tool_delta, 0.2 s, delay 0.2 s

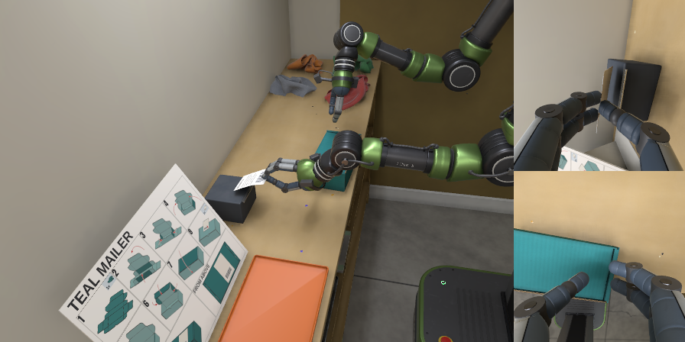R 184 662 1215, -15 98 9, 13 -7 99, 24, tips 0 -21 145, 12 20 147, -12 20 146. L -34 688 946, -92 18 34, 17 98 -7, 0, tips 0 7 144, 12 -5 146, -12 -7 146. Base. Camera 1674, -6 58 82, 100 10 0

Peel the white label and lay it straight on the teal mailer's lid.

R500500500500500500499t500500500i500499500m500500500 L535498423491527507500t500491496i500509496m500506497 B500500500
